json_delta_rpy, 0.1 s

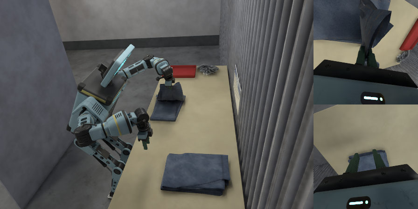R 494 -395 210, 1 0 -100, 1 100 0, 40. L 528 282 216, 0 42 -91, 3 91 42, 8. Base. Camera 854 -1343 1127, -23 81 -54, 97 21 -10

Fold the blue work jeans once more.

{"left": {"grip": 0.04}}
